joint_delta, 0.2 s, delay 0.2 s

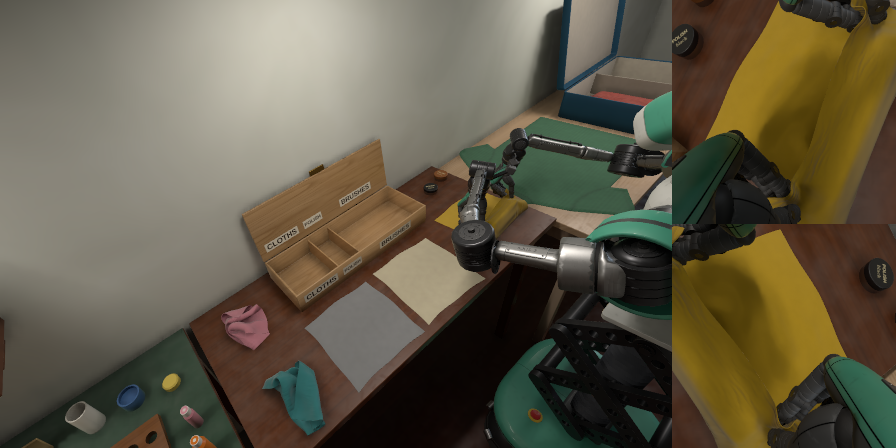R joints 56 38 -46 93 57 -97 11, 502 -193 857, -44 -22 -87, 78 39 -49, 0, tips 14 38 124, 20 51 126, 4 53 125, -12 52 122, -28 62 110. L joints 82 20 -82 84 71 -86 38, 482 4 858, -46 21 -86, -78 37 51, 0, tips 14 -38 125, 20 -51 126, 4 -53 125, -13 -53 122, -28 -55 109. Torso joints 236. Base. Camera 17 835 1692, 66 -39 -65, -61 -78 -15

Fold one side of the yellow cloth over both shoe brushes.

R503492497490496505497511t501495500i501509499m500506500r500508500l500499500 L500490498485496501496511t500504501i501490500m500492500r500493499l500493500 B500500500
